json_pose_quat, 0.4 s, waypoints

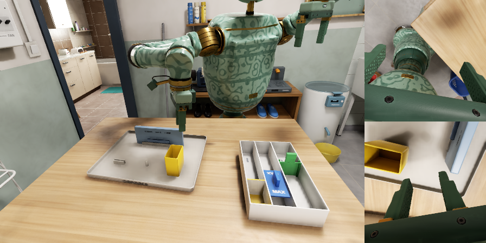R 359 -526 125, 0 -7 -100, -97 26 -2, 40. L 411 -27 333, 0 0 -100, 0 -100 0, 110. Base. Camera 877 -757 424, -81 37 -45, 45 89 -7
{"right": {"position": [0.359, -0.526, 0.125], "rotation": [0.022, 0.609, -0.793, 0.028], "gripper": 0.040}, "left": {"position": [0.411, -0.027, 0.333], "rotation": [0.000, -1.000, 0.000, 0.001], "gripper": 0.110}, "base": [0.000, 0.000, 0.000]}

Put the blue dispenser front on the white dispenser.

{"right": {"position": [0.255, -0.574, 0.122], "rotation": [0.000, 0.415, -0.910, 0.001], "gripper": 0.044}, "left": {"rotation": [0.000, -1.000, 0.000, 0.000]}}
